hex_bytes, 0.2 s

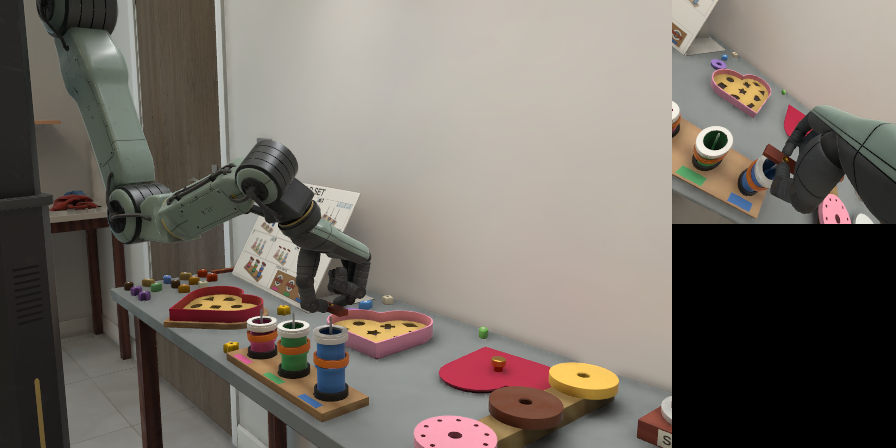R -8 309 946, 0 100 -1, 82 1 58, 4, tips 23 38 128, 24 70 130, 8 54 77, -14 50 69. Base. Camera 1262, 0 17 98, 100 1 0

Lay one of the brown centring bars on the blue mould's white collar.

7F67FE80D800800800FFF800800800800800800800800800800800800800800800
